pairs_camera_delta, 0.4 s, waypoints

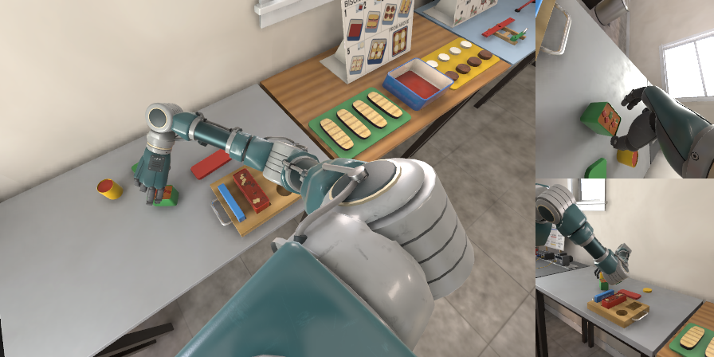R -328 27 661, -48 42 77, 4 88 -47, 63, tips 15 8 124, 24 86 126, 6 86 125, -10 41 66, -21 39 60. Base. Camera 687, 0 -47 -88

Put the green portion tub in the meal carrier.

position x=-1 y=+17 z=+37 rotation rx=+0.2 ry=+0.0 rz=+0.0 grip=-1 thumb thumb_x=+0 thumb_y=+0 thumb_z=+0 index index_x=+0 index_y=-1 index_z=+0 middle middle_x=+0 middle_y=+0 middle_z=+0 ring ring_x=+0 ring_y=+0 ring_z=-1 little little_x=+0 little_y=+0 little_z=+0 | base forward=+0 left=+0 turn_left=+0.0
